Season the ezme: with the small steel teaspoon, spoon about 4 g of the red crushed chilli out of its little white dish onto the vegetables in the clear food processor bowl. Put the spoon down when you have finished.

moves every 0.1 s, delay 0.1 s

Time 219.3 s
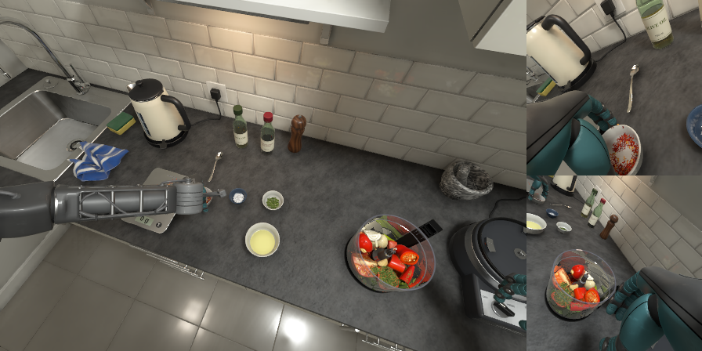C558 R615619250500600500471500596031t515524625i524570626m506570626r490540566e608622158 L450671335500600499535499406086t515504624i523403626m506403625r490460566e387577277 E508558

L503483506496496499500
L506487510494494497500e509492507
L508491513492491496500
L510493516491489496500
L510497516490489496500
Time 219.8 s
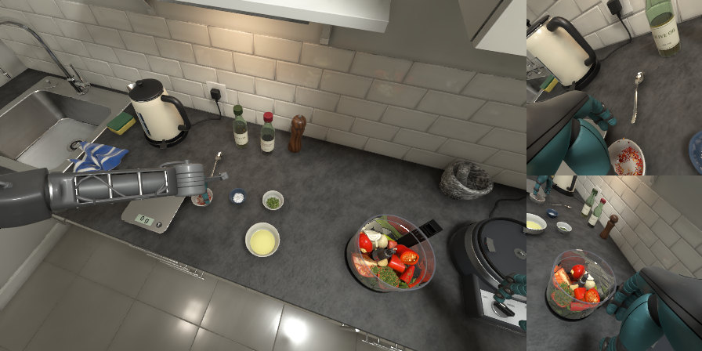C558 R615619250500600500471500596031t515524625i524570626m506570626r490540566e608622158 L453664340504599489545488411086t515504624i523403626m506403625r490460566e391574280 E508558

L508500515489488495500
L507503514489488495500
L505506513490488495500
L504509511490489495500
L502510509491490496500
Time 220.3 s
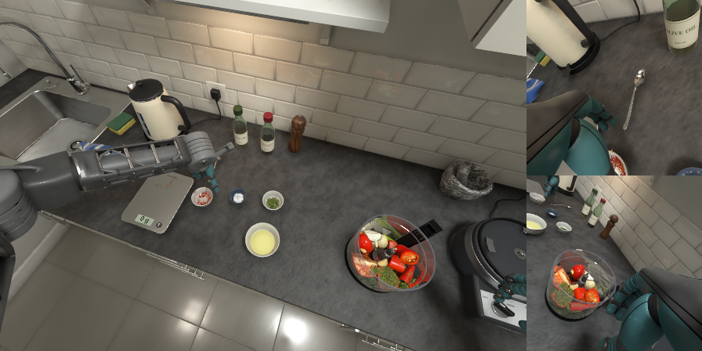C558 R615619250500600500471500596031t515524625i524570626m506570626r490540566e608623157 L457665346517595473561468427086t515504624i523403626m506403625r490460566e401578285 E508558

L501509508492491497500
L500507506495494498500
L500504503497496498500
L500502501
hold
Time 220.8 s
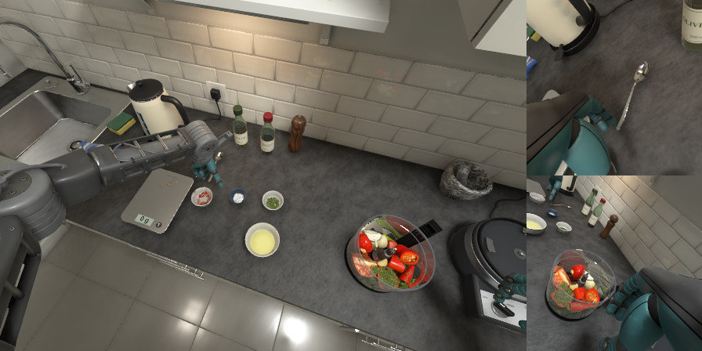C558 R615619250500600500471500596031t515524625i524570626m506570626r490540566e608623158 L458668349525590465567458439086t515504624i523403626m506403625r490460566e406581286 E508558

hold
hold
hold
hold
hold
